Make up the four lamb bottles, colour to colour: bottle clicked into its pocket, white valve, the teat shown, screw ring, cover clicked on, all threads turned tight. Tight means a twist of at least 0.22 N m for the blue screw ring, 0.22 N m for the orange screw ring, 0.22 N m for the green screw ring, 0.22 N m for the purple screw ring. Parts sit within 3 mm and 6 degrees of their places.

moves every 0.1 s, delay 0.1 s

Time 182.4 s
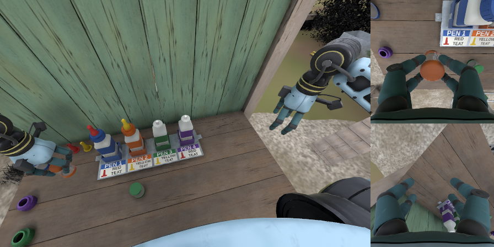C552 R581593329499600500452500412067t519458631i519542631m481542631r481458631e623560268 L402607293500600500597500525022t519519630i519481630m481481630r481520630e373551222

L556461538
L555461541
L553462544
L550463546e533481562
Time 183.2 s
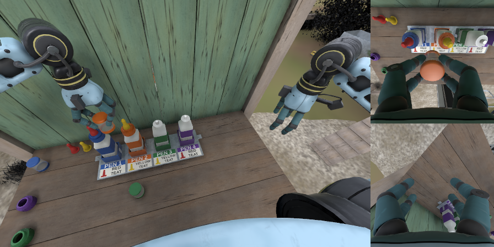C552 R581593329499600500452500412067t519458631i519542631m481542631r481458631e622560268 L436582321500600499597501525022t519519630i519481630m481481630r481520630e388541264

L517498518
L509507510
L503509504
hold
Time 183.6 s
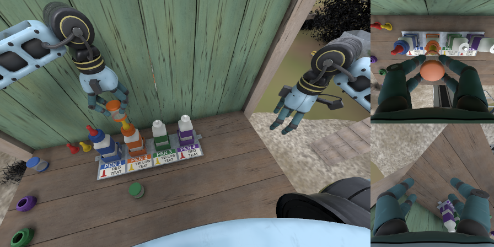C552 R581593329499600500452500412067t519458631i519542631m481542631r481458631e622560268 L444580329500600499597500525022t519519630i519481630m481481630r481520630e396540272

hold
hold
hold
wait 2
L497499498
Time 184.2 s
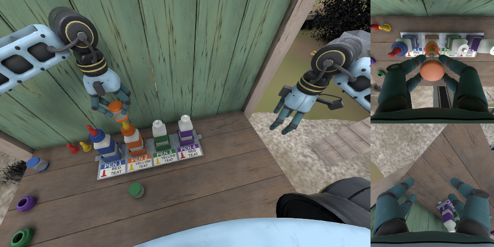C552 R581593329499600500452500412067t519458631i519542631m481542631r481458631e622560268 L444581330500600499597500525022t519519630i519481630m481481630r481520630e396540272

hold
hold
hold
hold
L499505499
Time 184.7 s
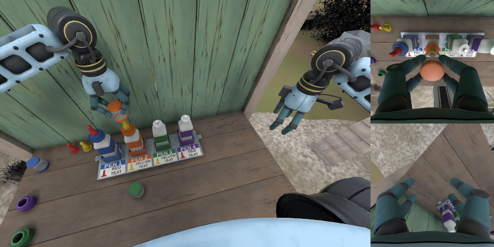C552 R581593329499600500452500412067t519458631i519542631m481542631r481458631e622560268 L443581329500600499597500525022t519519630i519481630m481481630r481520630e395540271

L499511499501500500500
L499518499
L499524499
L499527499
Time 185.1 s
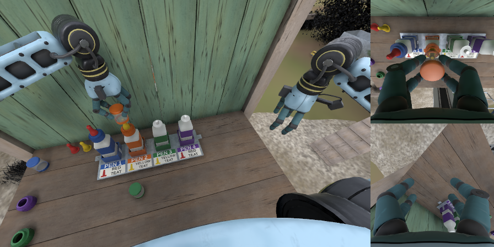C552 R581593329499600500452500412067t519458631i519542631m481542631r481458631e622560268 L443585330500600500597500525022t519519630i519481630m481481630r481520630e395541271

L499528499
L499525499
L499522498
L499519498
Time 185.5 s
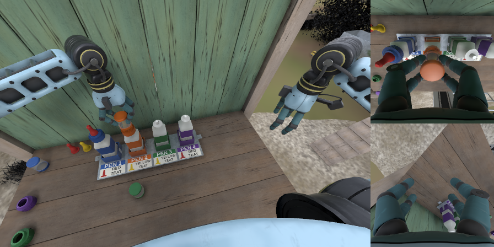C552 R581593329499600500452500412067t519458631i519542631m481542631r481458631e622560268 L443595330500600500597500525022t519519630i519481630m481481630r481520630e394546271

L499517498
L499515499
L499517499
L499517499
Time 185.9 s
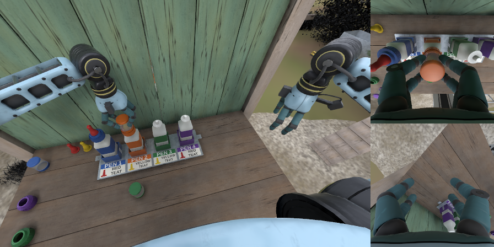C552 R581593329499600500452500412067t519458631i519542631m481542631r481458631e622560269 L443598330500600501597500525022t519519630i519481630m481481630r481520630e393547272

L499515499
L498511499
L498505499
L498501499
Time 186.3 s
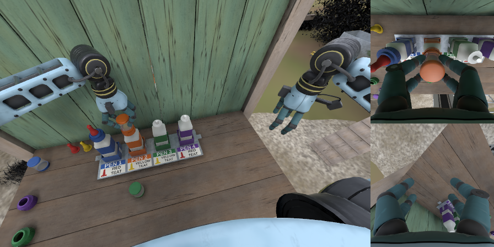C552 R581593329499600500452500412067t519458631i519542631m481542631r481458631e622560269 L443598331500600501597500525022t519519629i519481630m481481629r481519630e393548272

L499497499
L499496498
hold
hold
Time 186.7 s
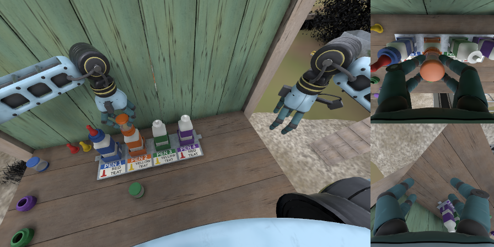C552 R581593329499600500452500412067t519458631i519542631m481542631r481458631e622560268 L443597330500600500597500525022t519519630i519481630m481481630r481520630e394547271

hold
L499498499t500494498i500511496m500511496r500489496
L499499499t500499500i500500499m500500499r500499500
Lt500502500i500498500m500498500r500502500
L499498499t500504500i500496500m500496500r500504500
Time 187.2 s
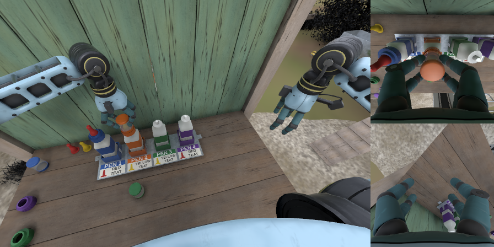C552 R581593329499600500452500412067t519458631i519542631m481542631r481458631e622560268 L443597330500600500597500525025t519521630i519479630m481479630r481521630e394547271

L499488498t500507500i500493500m500493500r500507500
L499476498t499509501i500491501m500491501r500508500
L497467498t499506501i500494501m500494501
L492465497r500503501
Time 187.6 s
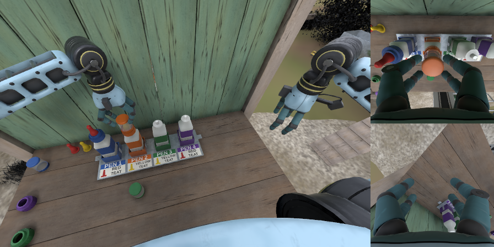C552 R581593329499600500452500412067t519458631i519542631m481542631r481458631e622560268 L443591329500600500597500525042t519530631i519471631m481471631r481529630e394545271

L480471495500501500500e493486491
L467481492500503500500
L450494489500505500500
L438505486500507500500
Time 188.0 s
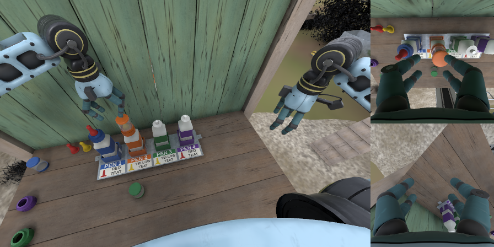C552 R581593329499600500452500412067t519458631i519542631m481542631r481458631e622560268 L436583328500600501597500523044t518530631i519470631m481470631r481531631e392541268

L430512484500509500500
L427515483500510501500
L426516483499511501500
L425516483499511501500
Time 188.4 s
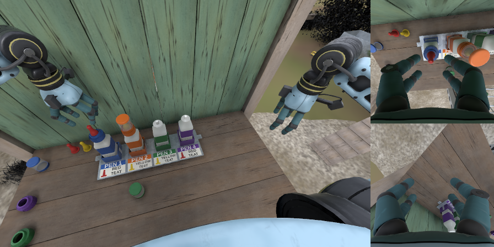C552 R581593329499600500452500412067t519458631i519542631m481542631r481458631e623560268 L413587323500600501599499513044t518530631i519470631m481470631r481531631e383544256

L425517483500511501500
L425517483500511501500
L425518483500511501500
L425518483500511501500
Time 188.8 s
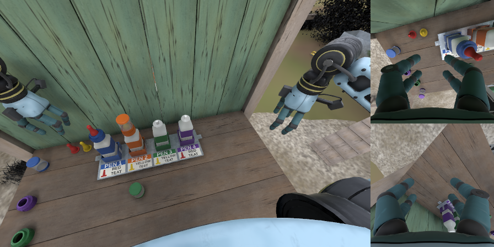C552 R581593329499600500452500412067t519458631i519542631m481542631r481458631e623560268 L388593318500600500600500500044t518530631i519470631m481470631r481531631e377548243

L426520483500511501500e496503483
L427523484500511501500e497503488
L430528485500511501500e499504494
L434535485500511501500
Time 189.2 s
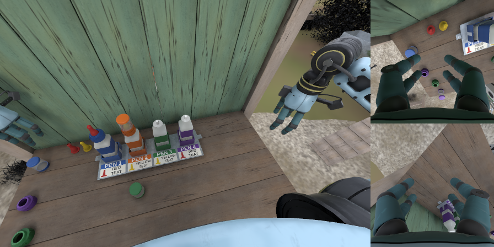C552 R581593329499600500452500412067t519458631i519542631m481542631r481458631e623560268 L363600312501600500599499487044t518530631i519470631m481470631r481531631e375549237

L443543487501510501500
L454549489501509501500
L469550493501506501500
L481547496500504501500
